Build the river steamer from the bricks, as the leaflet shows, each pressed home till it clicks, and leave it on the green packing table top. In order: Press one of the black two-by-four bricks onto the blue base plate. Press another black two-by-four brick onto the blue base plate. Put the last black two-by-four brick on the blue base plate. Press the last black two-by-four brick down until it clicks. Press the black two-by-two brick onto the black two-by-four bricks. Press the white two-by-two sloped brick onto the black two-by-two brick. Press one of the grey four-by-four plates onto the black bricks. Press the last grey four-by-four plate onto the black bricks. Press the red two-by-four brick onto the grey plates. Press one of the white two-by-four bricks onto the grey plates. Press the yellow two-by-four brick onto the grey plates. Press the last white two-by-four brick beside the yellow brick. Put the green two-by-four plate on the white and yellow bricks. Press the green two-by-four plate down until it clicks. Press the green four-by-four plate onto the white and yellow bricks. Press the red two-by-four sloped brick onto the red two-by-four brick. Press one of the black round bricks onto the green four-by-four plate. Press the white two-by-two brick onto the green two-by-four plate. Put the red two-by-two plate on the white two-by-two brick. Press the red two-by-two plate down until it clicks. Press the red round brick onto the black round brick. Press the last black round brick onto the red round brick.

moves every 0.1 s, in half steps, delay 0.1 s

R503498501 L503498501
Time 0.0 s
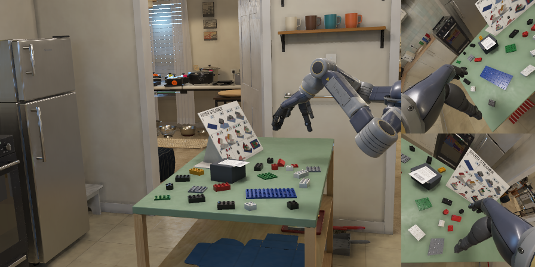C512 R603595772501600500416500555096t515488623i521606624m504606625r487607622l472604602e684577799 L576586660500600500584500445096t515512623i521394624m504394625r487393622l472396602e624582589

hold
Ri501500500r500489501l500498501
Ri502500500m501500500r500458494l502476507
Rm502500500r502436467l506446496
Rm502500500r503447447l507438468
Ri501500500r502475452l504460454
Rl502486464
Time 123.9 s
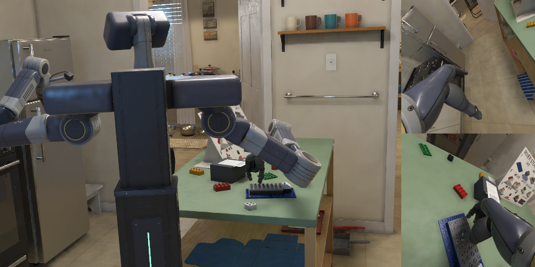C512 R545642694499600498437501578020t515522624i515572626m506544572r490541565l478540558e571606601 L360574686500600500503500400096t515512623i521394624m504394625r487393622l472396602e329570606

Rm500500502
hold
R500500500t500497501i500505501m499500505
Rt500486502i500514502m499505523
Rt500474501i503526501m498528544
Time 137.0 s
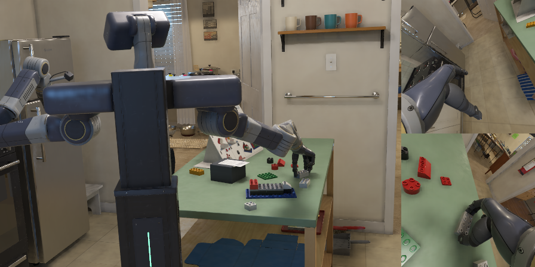C512 R600652745500600500576500565058t515510624i524584625m506584625r490540565l479539559e562595650 L360574686500600500503500400096t515512623i521394624m504394625r487393622l472396602e329570606

R479458475500488500500t503543489i498478497m499478495r500500497l501501497
R459452455500478500500t503542488i499477496r500500497
R446458437500472500500i499477497l500500498e536520423
R437466431500470500500t503543488r500500497l500500498e530520420
R432476427498468501500
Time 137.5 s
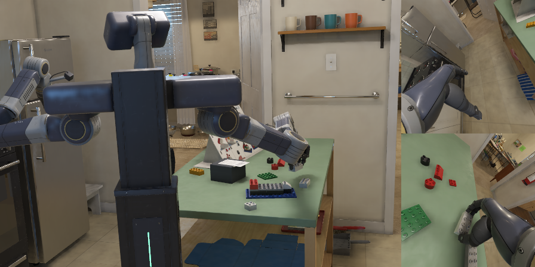C512 R591641734501600501564499577057t515511624i524584625m506583625r490540561l479539555e569598637 L360574685500600500503500400096t515512623i521394624m504394625r487393622l472396602e329570606

R431482425498468501500r500501497l500501498
R431486425499468503500
R431490425499468503500e501522431
R430492424498468501500r499501498l500501498
R430494424498468501500
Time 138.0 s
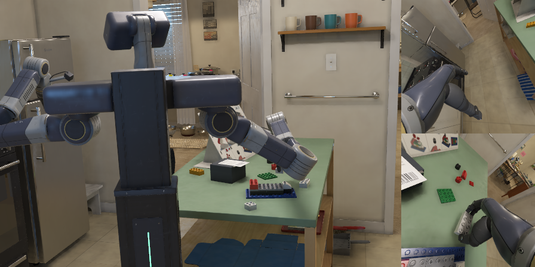C512 R572637714501600501539499592057t515511624i524583625m506583625r491541558l479540553e572605615 L360574686500600500503500400096t515512623i521394624m504394625r487393622l472396602e329570606

R431494425498468501500
R432496427498468501500r500502499l500501499e489512441
R437498434498472501500
R447500443498476501500
R469506465
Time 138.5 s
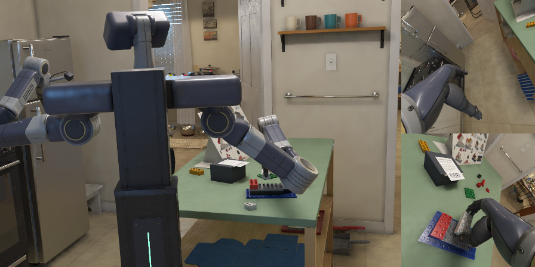C512 R554635695501600501511499599057t515511624i524583625m506583625r490543556l478542551e568610598 L360574685500600500503500400096t515512623i521394624m504394625r487393622l472396602e329570606

R490512488498494501500
R499510498
R502504499499500503500
hold
hold
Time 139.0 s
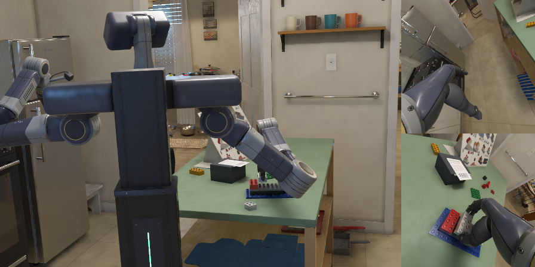C512 R552637692500600500507500600057t515511624i524583625m506583625r490543556l478542551e566612594 L360574686500600500503500400096t515512623i521394624m504394625r487393622l472396602e329570606

R501506497
R500514496
R500520496
R499520498
R497516499
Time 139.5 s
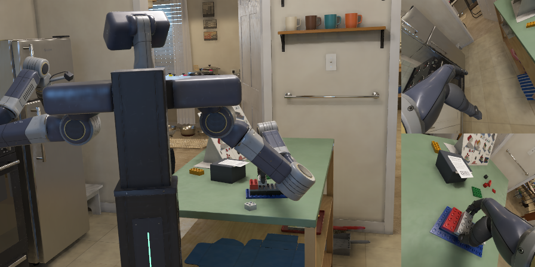C512 R552641692500600500507500600057t515511624i524583625m506583625r490543556l478542551e565614593 L360574686500600500503500400096t515512623i521394624m504394625r487393622l472396602e329570606

R499512498
R501508497
R499506498
hold
hold
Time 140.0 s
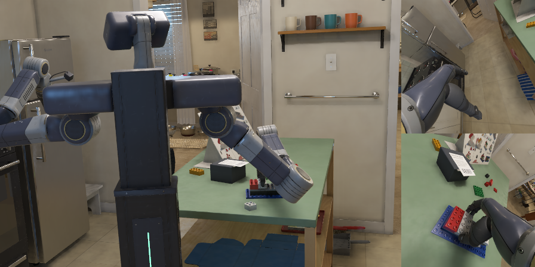C512 R551643692500600500507500600057t514511624i524583625m506584625r490543556l478542551e563615592 L360574685500600500503500400096t515512623i521394624m504394625r487393622l472396602e329570606

R502502499
hold
R502504499
R500510500
R499520498
R501528497
R502534499e493506493
R502532499
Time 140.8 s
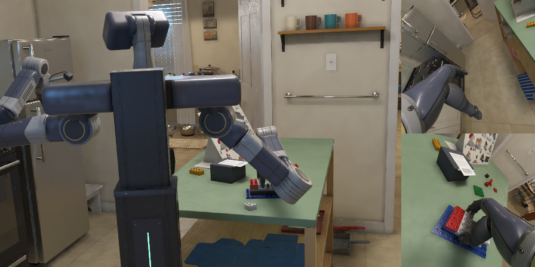C512 R551645692500600501507499600057t514511624i524583625m506583625r490543556l478542551e562616591 L359574685500600500503500400096t515512623i521394624m504394625r487393622l472396602e329570606

hold
hold
R502514499t503533493i499484498m500484497
R502502499496500500500t501512499i500494500m500494499
R502500499t500499500i500501500m500501500
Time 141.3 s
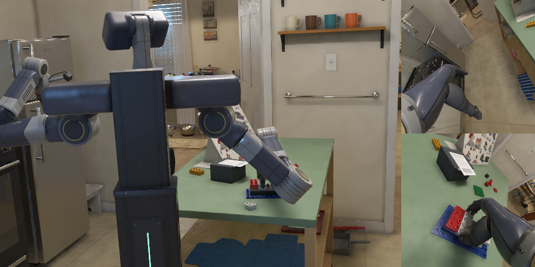C512 R551645692500600501507499600057t514511624i524583625m506583625r490543556l478542551e563616592 L359574685500600500503500400096t515512623i521394624m504394625r487393622l472396602e329570606

R501500497t500498500i500502500m500502500
Rt500498500i500504500m500504500
R501496497i500503500
R501478497t500492499i500507500m500507500r500499502l500499501
R497458502500498500500t500491499i500509500m500509500r500496504l501497503
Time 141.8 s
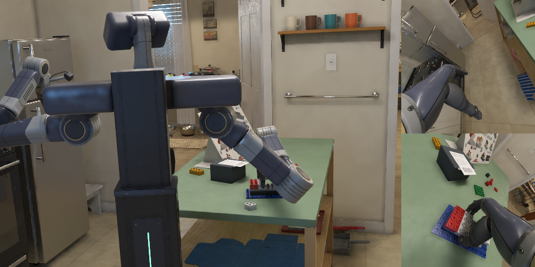C512 R551644692500600500507500600064t514507624i524586625m506587625r490543556l478542551e563615592 L360574686500600500503500400096t515512623i521394624m504394625r487393622l472396602e329570606

R481450522501492497500t501493500i500505500m500506500r500499505l500499504
R461450546500484496500t501498500m500502500r500499504l501498505
R450454563500480496500t501501501r500500506l501499506e536458591
R442458570501478494500l501499504
R439462572501478494500r500500504
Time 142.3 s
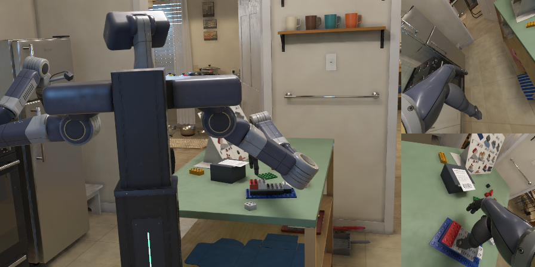C512 R544632701503600500497501600079t515500624i524593625m506594625r490541562l479539556e571607607 L360574686500600500503500400096t515512623i521394624m504394625r487393622l472396602e329570606

R439466572501478494500r500500502l500500501
R439472572503478493500l500500501
R440476574503478493500e487462591
R438480575504478495500e478462588
R437484576504478495500e468468584
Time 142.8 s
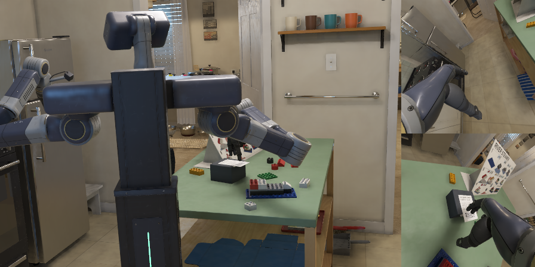C512 R527623722509600501475501597078t515500625i524593625m506594625r490540566l479539559e571597635 L360574686500600500503500400096t515512623i521394624m504394625r487393622l472396602e329570606

R437490576504478495500e460474580
R438494577504480495500e454476577
R439500576504480495500e448478571
R438508575504478495500e442482565
R440516574506478494500e436486560
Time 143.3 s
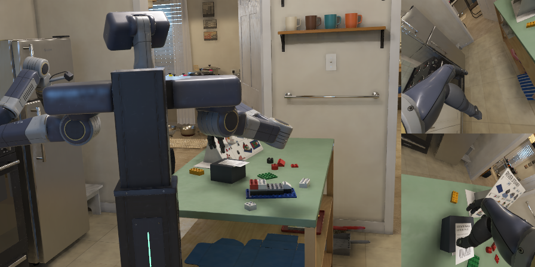C512 R509621744513599506456501590078t515500625i524593625m506594625r490540566l479539559e559589657 L359574686500600500503500400096t515512623i521394624m504394625r487393622l472396602e329570606

R442526572506478494500e430492554
R447540569507478496500e427498549
R451554564507478496500
R459568555507478496500
R467576542505480497500
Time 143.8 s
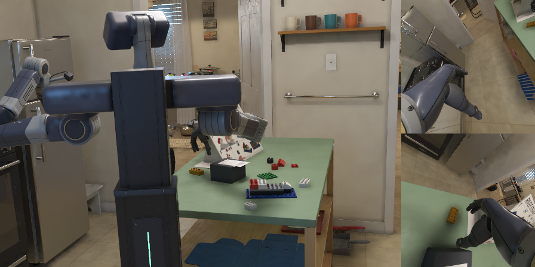C512 R492630765516598512437501578078t515500625i524593625m506594625r490540566l479539559e539586672 L359574686500600500503500400096t515512623i521394624m504394625r487393622l472396602e329570606

R481570526505484497500
R492554514505488497500
R500530504
hold
hold
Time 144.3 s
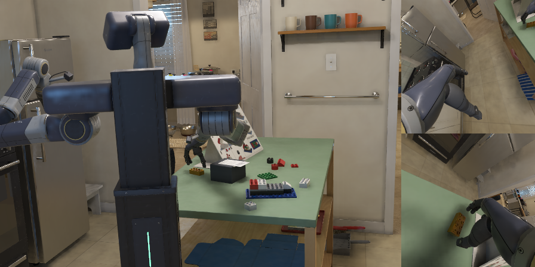C512 R486645773517597517427500569078t515500625i524593625m506594625r490540566l479539559e525590675 L359574686500600500503500400096t515512623i521394624m504394625r487393622l472396602e329570606

R503500498500500500500
hold
hold
R498514497t500503500i500497500m500496500
R495530496500498500500t500505500m500497500
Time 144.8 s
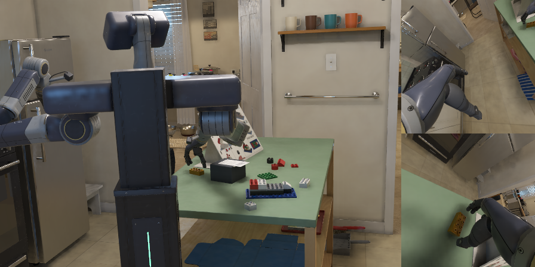C512 R486646773517597517427500569078t515500625i524593625m506594625r490540566l479539559e525590675 L359574686500600500503500400096t515512623i521394624m504394625r487393622l472396602e329570606

R498532497t501518500i499491501m500491500r500500498l500501498
R501522497t500504500i500495500m500495500r499500500l501500500
R502512496t500503500i500496500m500495500r500500501l500500501
Rt500504500i500499500r500500501l500500501
Rt501522497i500492500m500490499r500500498l500500498
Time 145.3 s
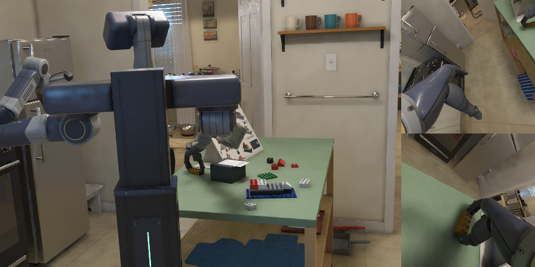C512 R485652773517597517427500568062t515509625i523586626m506586625r490540566l479539559e522593675 L359574686500600500503500400096t515512623i521394624m504394625r487393622l472396602e329570606

Rt502537492i499484499m500483497r500500497
Rt503540490i499480498m500479496r500500497
Rt503540489i498477497m500476495r500500497l501501497
Rt503540488r500500497
hold
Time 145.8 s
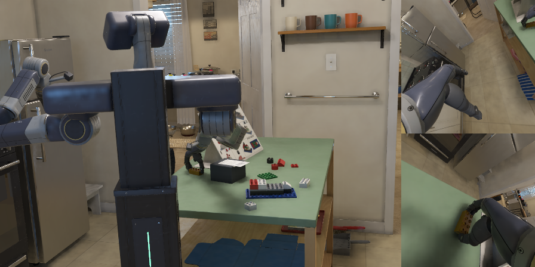C512 R486653773517597517427500568057t515513625i524585626m506585625r490540562l479540556e522593675 L359574686500600500503500400096t515512623i521394624m504394625r487393622l472396602e329570606

Rt503541488r500500497l500500498
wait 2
R501484497r500501497l500501498
R502466496
R510440489500508500500
R521420477500516500500e560476490
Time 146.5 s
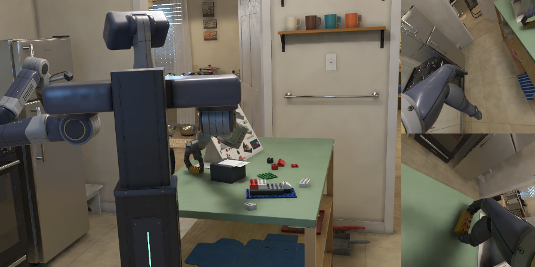C512 R485649773517597517427500568057t515513625i523585626m507585625r490541557l478541552e524592675 L359574686500600500503500400096t515512623i521394624m504394625r487393622l472396602e329570606

R533412462501520502500r500501499l500501499e576472485
R543418452500522500500
R552428441500522500500
R560440434498522501500r499502499
R565452428498522501500
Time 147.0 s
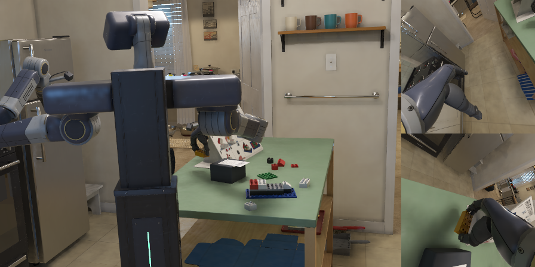C512 R495628762520597515441499581057t515513625i523585626m507585625r490542556l478542551e544587669 L359574685500600500503500400096t515512623i521394624m504394625r487393622l472396602e329570606

R568464424498520501500
R571476422497520499500e562502444
R573486421497522499500e559502439
R573494421498522501500e553510433
R573500421498522501500e546516431
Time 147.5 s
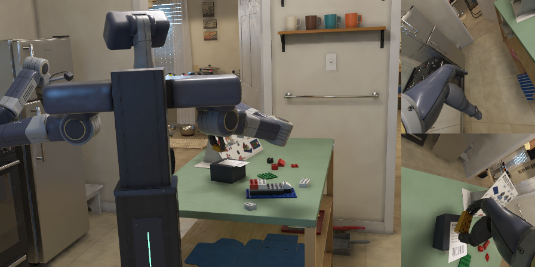C512 R514619741522597511459499591057t515513625i523585626m507585625r490543556l478542551e563587653 L359574686500600500503500400096t515512623i521394624m504394625r487393622l472396602e329570606

R573506421497522499500
R573512421497522499500
R570516420498520501500
R571520422500520500500e521524411
R571526422499522498500e514522410
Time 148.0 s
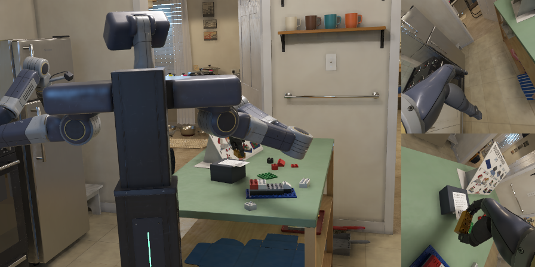C512 R534621719523597506478499598057t515513625i523585626m507585625r490543556l478542551e574594631 L360574686500600500503500400096t515512623i521394624m504394625r487393622l472396602e329570606

R569530423497522499500e506526409
R567534427498522501500e496530408
R565538430500520500500e487530409
R556542439499518498500e482528419
R543542449499516498500e478524436
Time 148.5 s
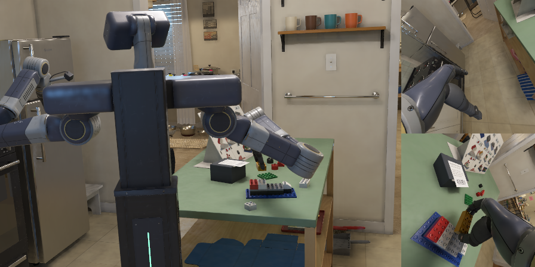C512 R553630698524597501499499600057t515513625i523585626m507585625r490543556l478542551e574602604 L360574685500600500503500400096t515512623i521394624m504394625r487393622l472396602e329570606

R524532471498510501500
R508518490
R502508499
hold
hold
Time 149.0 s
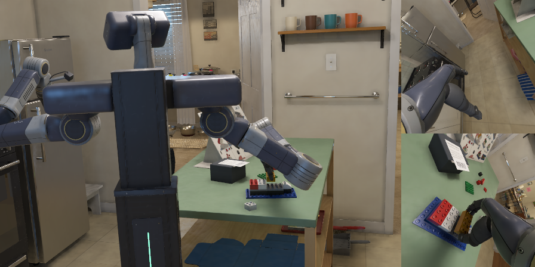C512 R559638691524597498507500600057t515513625i523585626m507585625r490543556l478542551e571606594 L360574686500600500503500400096t515512623i521394624m504394625r487393622l472396602e329570606

hold
hold
R500506496
R501514494502502499500
R500520496
R498522497500500500500
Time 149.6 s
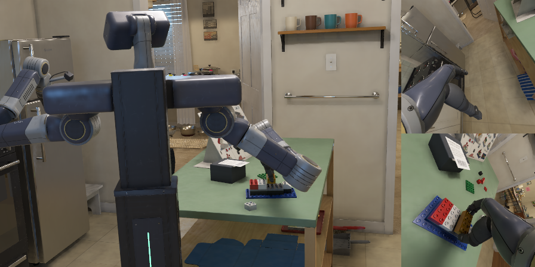C512 R560640691524597498508500600057t515513625i523585626m507585625r490543556l478542551e570607593 L360574686500600500503500400096t515512623i521394624m504394625r487393622l472396602e329570606

R499516498
R499510498
R499508498
R499506498
R499504498
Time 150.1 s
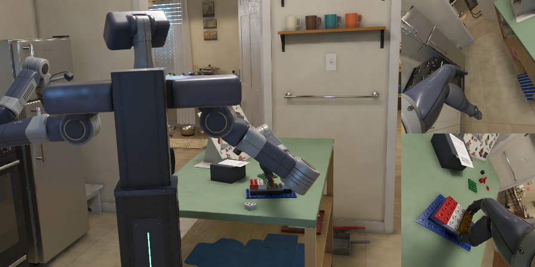C512 R559644691524597498507500600057t515513625i523585626m507585625r490543556l478542551e568609592 L360574686500600500503500400096t515512623i521394624m504394625r487393622l472396602e329570606

hold
hold
R502508499
R502514499
R501520497
R502526499
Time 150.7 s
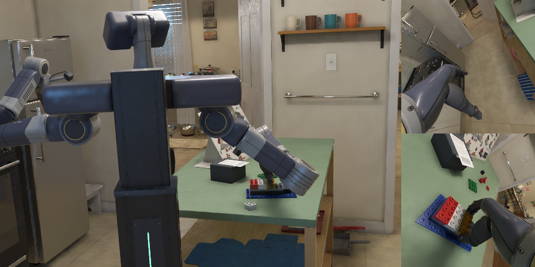C512 R559644691525597499507499600057t515512625i523584626m506584625r490543556l478542551e567610592 L359574685500600500503500400096t515512623i521394624m504394625r487393622l472396602e329570606

R502532499
R503532498
R503532498
R503532498
hold
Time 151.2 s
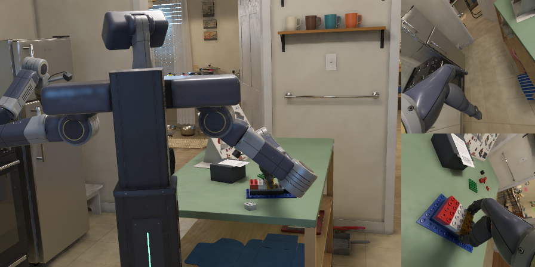C512 R559645691525597500508498600057t513512624i523584625m506584625r490543556l478542551e566611592 L359574685500600500503500400096t515512623i521394624m504394625r487393622l472396602e329570606

hold
R503514498t502523497i500490500m500489499
R503502498t500501500i500500501m500499500
R503500498t500498500i500501500m500501500
Rt499498500i500503500m500503500
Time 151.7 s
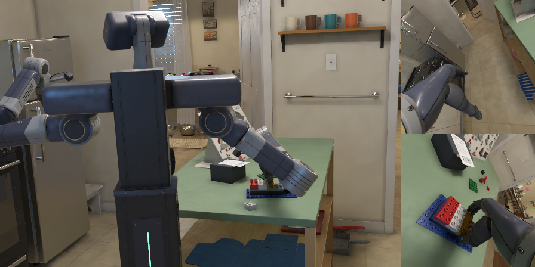C512 R559645691524597499508499600060t514510624i523585626m506585625r490543556l478542551e567611592 L360574686500600500503500400096t515512623i521394624m504394625r487393622l472396602e329570606

Rt499497500i500504500m500504500
R501494497
R501474497t501489499i500509499m500509500r500498504l501498503e513484506
R506458501500502500500t501492500i500506500m500506501l500499503
R532466517502508506500t502494500i501503500m500503500r500498507l501498506
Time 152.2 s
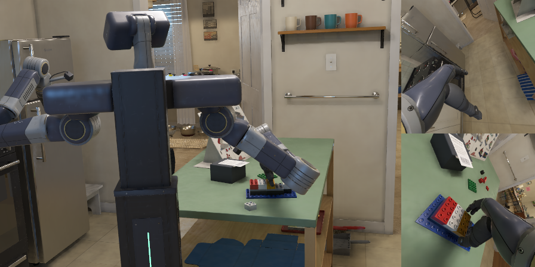C512 R559642691524597498508500600074t513503624i523592625m506592625r490542557l478541552e568609592 L360574686500600500503500400096t515512623i521394624m504394625r487393622l472396602e329570606

R559484534500514512500t501499500r500500504l500499503
R577494543501516513500t501501500r500500502l500500502
R584496546504518514500r500500502l500500502e514482534
R586500545504520514500e515482535
R586504545505520511500r500500502e511486540
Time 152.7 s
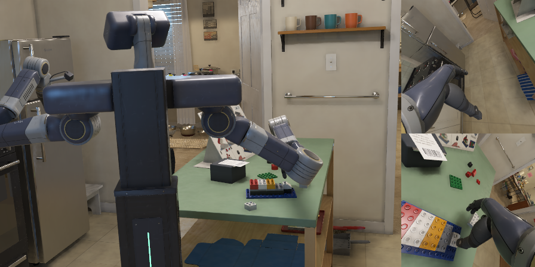C512 R577638702513599497522501598078t515500624i524593626m506593625r490541563l478540557e573604600 L360574686500600500503500400096t515512623i521394624m504394625r487393622l472396602e329570606

R583514545506520513500r500500502l501500501e505490542
R578524541506520513500l501500501e502494541
R559530529505516508500
R535530518505510504500r500499501l500499501
R516520506504506502500
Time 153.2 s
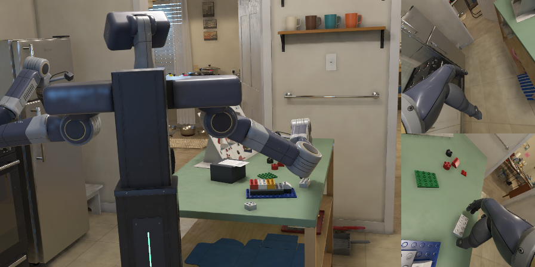C512 R596644713501600499538501592078t515500624i524593626m506593625r490541565l479540559e574602611 L360574686500600500503500400096t515512623i521394624m504394625r487393622l472396602e329570606

hold
hold
hold
hold
hold
R497498499
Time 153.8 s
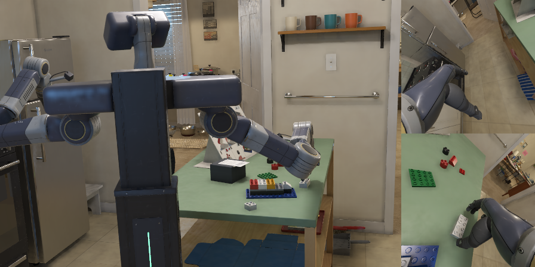C512 R597646713500600500540500592078t515500624i524593626m506593625r490540566l478539560e574603612 L360574686500600500503500400096t515512623i521394624m504394625r487393622l472396602e329570606

hold
hold
hold
R499514498t500503500i500501499m500499500
R500528496t500510501i500497500m500495500r500500499l501501499
R500530496t500504500i500498500m500496500r500500501l501500500
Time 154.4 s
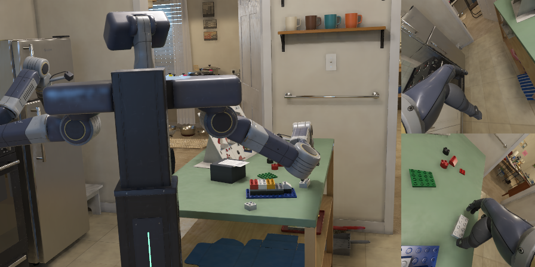C512 R597647714500600500540500592077t515500624i524593626m506593625r490540566l478539560e573604612 L360574686500600500503500400096t515512623i521394624m504394625r487393622l472396602e329570606

R501522497t500505500i500494500m500495500r500500501
R499512498t500503500m500495500r500500501
R499504498t500504500i500496500m500495500
Rt500504500i500495500m500495500
Rt500499500i500495500m501500500
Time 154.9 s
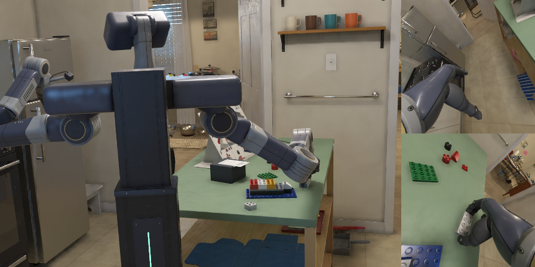C512 R597652713500600500540500592063t515508625i524587625m506586625r490540566l479539560e572606612 L360574686500600500503500400096t515512623i521394624m504394625r487393622l472396602e329570606

Ri500495500
Rt500510500m500496500r500500499
Rt501528496i499490499m500488498r500500497l500500498
Rt503542490i498483498m499481496
Rt504542489i498480497m499480495r500500497l501500497
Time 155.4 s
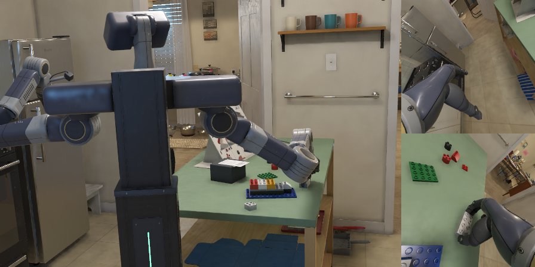C512 R597652713500600500540500592059t515510625i524584625m506584625r490540566l479539559e572606612 L360574686500600500503500400096t515512623i521394624m504394625r487393622l472396602e329570606

Rt504542488i498477496m499477494r500500497l501501497
Rr500500497
R499496498r500500497l500500498
R499484498t503542488r500500497l500500498
R498470497500498500500
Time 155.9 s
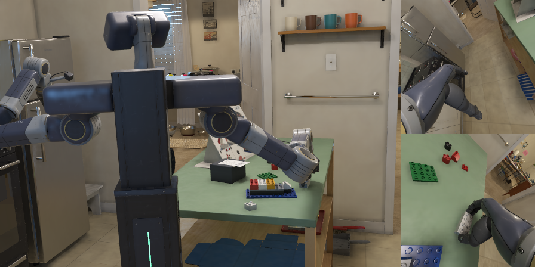C512 R597652713500600500540500592057t515511625i523584625m506584625r490540561l479539555e572606612 L360574686500600500503500400096t515512623i521394624m504394625r487393622l472396602e329570606

R480452484500490500500i499477497r500501497l500501498e512482485
R459440469500482500500e512482466
R441448452500478500500
R426462443498476501500r500501499l500501499
R419474440498476501500
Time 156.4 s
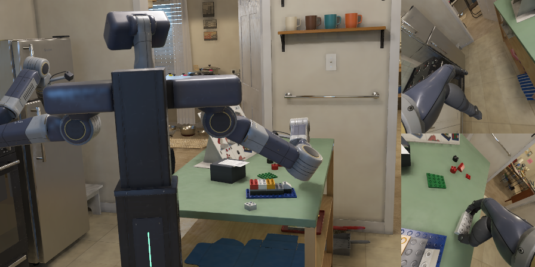C512 R589640707501600501529499596057t515511625i524583625m506584625r490541558l479540553e574603605 L360574686500600500503500400096t515512623i521394624m504394625r487393622l472396602e329570606

R419482440498476501500e486512448
R424490444498478501500r500501499l500501499e485510450
R437496453500482500500e484512460
R463506471499490503500
R489512490499496503500
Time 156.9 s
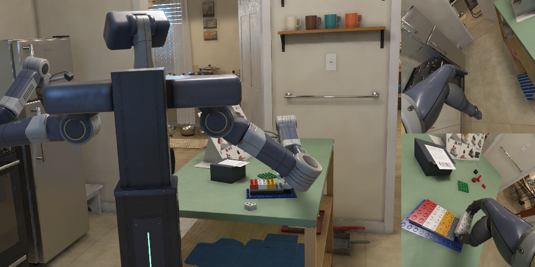C512 R569635692501600500509499600057t515511625i524583625m506584625r490542556l478542551e569607591 L360574685500600500503500400096t515512623i521394624m504394625r487393622l472396602e329570606

R499510498
hold
hold
hold
R501520497
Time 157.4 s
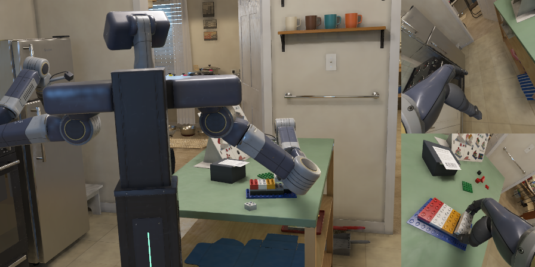C512 R567637691500600500507500600057t515511625i524583625m506584625r490542556l478542551e568608590 L360574686500600500503500400096t515512623i521394624m504394625r487393622l472396602e329570606

R501538497
R501532497
R501514497
R501504497
hold
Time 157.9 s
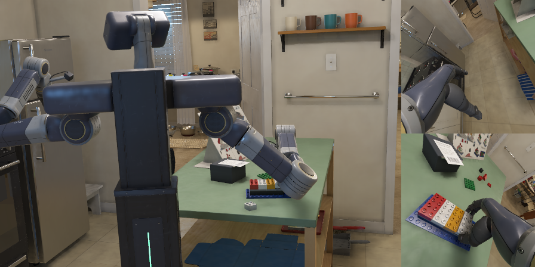C512 R567643691500600500507500600057t515511625i524583625m506584625r490542556l478542551e566611589 L360574686500600500503500400096t515512623i521394624m504394625r487393622l472396602e329570606

hold
R501508497
R499514498
R499520498
R502526499
R502532499
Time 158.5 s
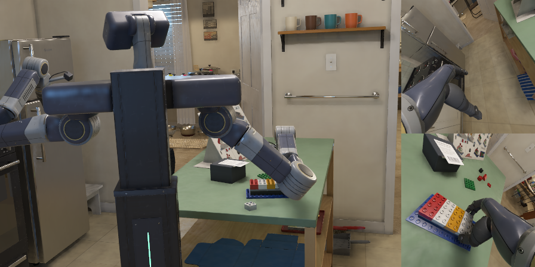C512 R567644691500600501507499600057t515511624i524583625m506583625r490542556l478542551e565612589 L359574685500600500503500400096t515512623i521394624m504394625r487393622l472396602e329570606

R502534499
R501534497
hold
hold
R501514497t502523497i499489499m500489499e504496500
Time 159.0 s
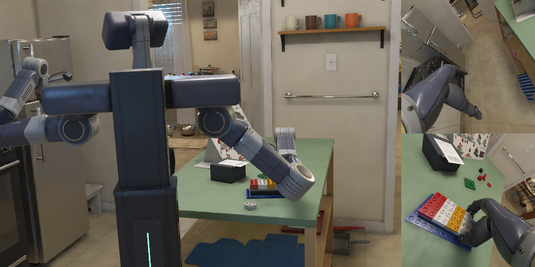C512 R567645691501600502507498600057t514511624i524582625m506583624r490542556l478542551e564613589 L359574685500600500503500400096t515512623i521394624m504394625r487393622l472396602e329570606

R501500497t500501500i500500501m500500501
R501500497t500498500i500501500m500501500
R501500497t500498500i500503500m500503500
Rt500497500i500504500m500503500
R501494497t500492499i500507500m500507500r500499502l500499501
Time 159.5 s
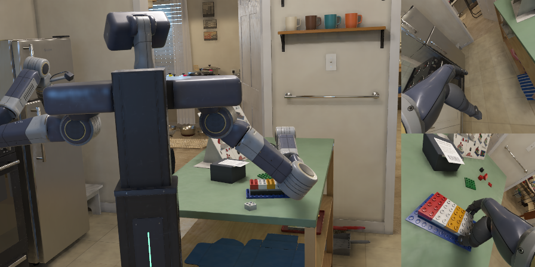C512 R567645691500600500507500600062t515508624i524585625m506585625r490542556l478542551e565612589 L360574686500600500503500400096t515512623i521394624m504394625r487393622l472396602e329570606

R501476497t500495500i500505500l500500503
R499460498t500498500i500501500m500503500r500499506l500499503
R499472498t500502501m500498501r500499504l501498506
hold
R501498497m500498500r500500502l500500503
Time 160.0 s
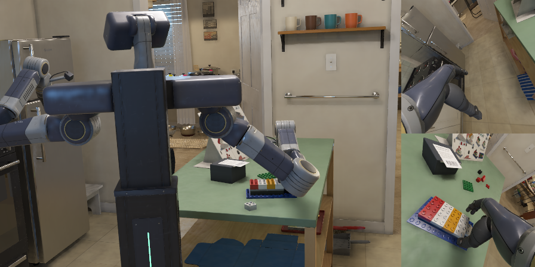C512 R567639691500600500507500600072t514503624i524590626m506590625r490541561l478541555e567610590 L360574686500600500503500400096t515512623i521394624m504394625r487393622l472396602e329570606

Rt501501500r500500502l500500502
hold
Rr500500502
hold
Rt500496500i498505500m499489498
Rt500490500i495511500m499467482
Rt500485499i494514499m500459463r500500501
